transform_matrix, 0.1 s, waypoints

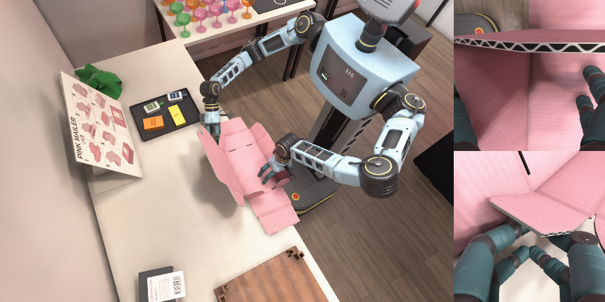R 549 -142 856, 29 64 -71, 42 58 70, 0, tips 18 -2 130, 19 9 131, -19 5 130, -19 -6 131. L 397 102 834, 3 0 -100, 100 -9 3, 111, tips 19 63 131, 19 -64 131, -19 -64 131, -19 63 131. Base. Camera 836 417 1886, -26 -42 -87, -86 50 2
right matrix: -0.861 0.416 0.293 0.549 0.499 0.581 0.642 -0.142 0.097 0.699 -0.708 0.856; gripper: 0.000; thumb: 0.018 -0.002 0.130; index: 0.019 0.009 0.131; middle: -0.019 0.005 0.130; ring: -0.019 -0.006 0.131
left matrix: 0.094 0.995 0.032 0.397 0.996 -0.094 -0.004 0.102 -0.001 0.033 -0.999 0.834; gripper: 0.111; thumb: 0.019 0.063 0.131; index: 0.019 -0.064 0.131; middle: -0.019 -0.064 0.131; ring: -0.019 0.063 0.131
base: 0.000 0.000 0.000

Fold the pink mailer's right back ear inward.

right matrix: -0.970 0.207 0.131 0.520 0.239 0.681 0.692 -0.115 0.054 0.703 -0.710 0.860; thumb: 0.019 0.004 0.127; index: 0.019 -0.006 0.125; middle: -0.019 -0.006 0.125; ring: -0.019 0.005 0.125
left matrix: 0.093 0.996 0.003 0.397 0.996 -0.093 -0.001 0.103 -0.001 0.003 -1.000 0.827; gripper: 0.096; thumb: 0.019 0.058 0.132; index: 0.019 -0.060 0.133; middle: -0.019 -0.059 0.133; ring: -0.019 0.059 0.133
